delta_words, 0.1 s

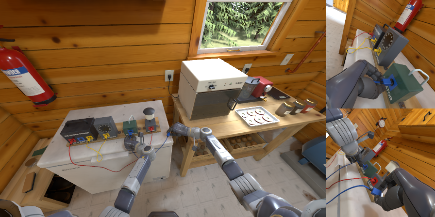R 43 647 463, -59 76 29, -73 -65 21, 4, tips 15 33 124, 16 59 125, 7 45 63, -10 43 56, -22 42 51. L -225 675 460, -17 43 89, 98 -4 21, 1, tips 14 -39 124, 19 -65 128, 6 -45 122, -10 -43 56, -22 -42 51. Base. Head 0 42. Camera 737, 0 67 74, 100 0 0

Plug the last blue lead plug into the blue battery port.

R away 1 tipaway 0 close 4t501518494i503481493m500500500r500500500l500500500 L away 2 tipaway 0 close 1t505467484i501527490m499508495r500500500l501501501 B500500500 E500500
